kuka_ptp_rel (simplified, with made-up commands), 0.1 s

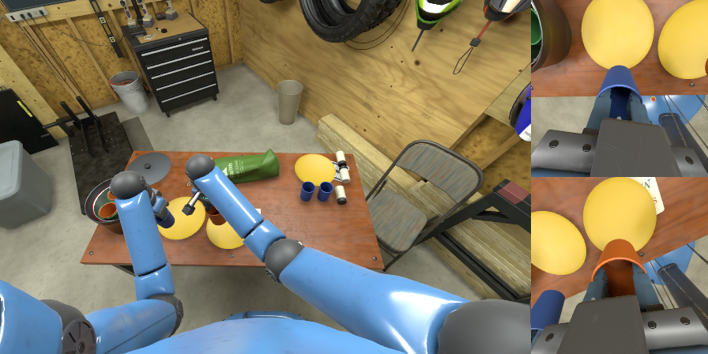R joints -44 36 71 0 -106 63, 478 173 230, 0 0 -100, -32 -95 0, 37. L joints 21 6 116 0 -113 -35, 451 355 234, 14 5 -99, -25 -97 -9, 26. Torso joints 784. Base. Head 0 54. Camera 103 0 927, 59 0 -81, 0 -100 0

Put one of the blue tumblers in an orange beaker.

R: GRIP(40.0)
L: GRIP(28.9)
SET_base({forward 1.9, left 3.9, turn_left 0.13})
